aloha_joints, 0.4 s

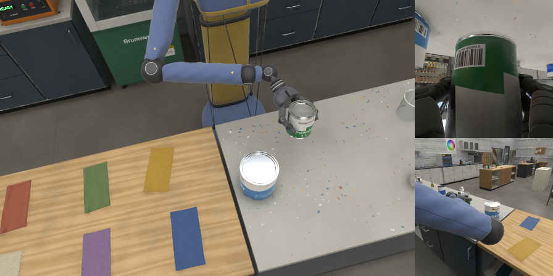R joints 51 30 -82 109 13 -58 -29, 856 88 188, 85 31 -42, -34 94 0, 95, tips 0 -59 176, 15 62 178, -15 55 178. Torso joints 930. Camera 1514 -382 1210, -56 5 -83, 22 97 -9
[0.882, 0.525, -1.430, 1.896, 0.222, -1.020, -0.508, 0.62, 0.000, -0.059, 0.176, 0.015, 0.062, 0.178, -0.015, 0.055, 0.178, 0.930]

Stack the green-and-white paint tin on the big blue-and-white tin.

[0.883, 0.558, -1.234, 1.957, -0.107, -1.076, -0.339, 0.52, 0.000, -0.028, 0.173, 0.015, 0.031, 0.176, -0.015, 0.027, 0.175, 0.931]
